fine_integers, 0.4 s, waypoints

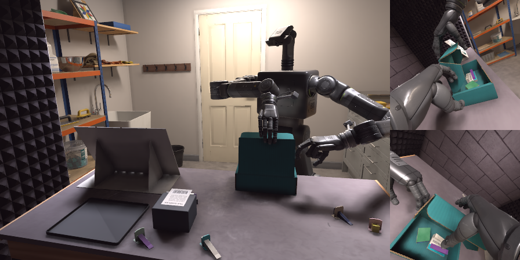R 488 181 1110, 12 7 -99, 87 48 14, 96, tips 15 -12 123, 21 105 124, 4 106 125, -13 107 122, -28 105 102. L 433 302 1034, 9 -49 -87, -56 70 -45, 57, tips 15 -11 124, 24 -83 125, 6 -83 125, -10 -40 66, -21 -40 59. Base. Camera 1439 664 1414, -70 -67 -24, -68 73 -4
48759,18142,111049,15590,26389,1870,9600,1543,-1211,12300,2119,10533,12436,380,10617,12526,-1282,10718,12155,-2807,10463,10192,43349,30160,103392,9132,-28341,7803,5717,1502,-1062,12417,2371,-8293,12520,609,-8267,12541,-985,-4001,6583,-2117,-3950,5938,0,0,0

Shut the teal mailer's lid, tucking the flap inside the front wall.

47777,17020,110943,15643,26505,1609,9600,1562,-1214,12300,2119,10620,12430,379,10604,12527,-1293,10732,12115,-2822,10433,10208,42930,29797,103176,9125,-28346,7799,5735,1511,-1053,12416,2451,-8289,12545,553,-8323,12542,-990,-3993,6583,-2090,-3954,5943,4,3,3
